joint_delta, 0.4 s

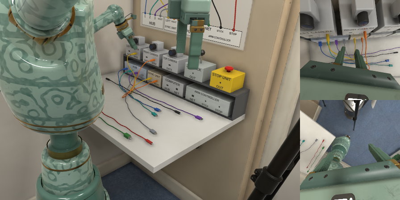R joints 141 64 -118 122 153 -115 92, 349 -298 451, 0 0 -100, 0 -100 0, 110. L joints -23 38 55 111 85 -105 27, 282 623 235, 47 17 -87, 32 -95 -1, 30. Torso joints 439. Base. Camera 205 -860 611, 11 90 -43, 99 -10 4

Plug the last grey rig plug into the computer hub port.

R501500500499501500500500 L482487425622550487490503 B500500500
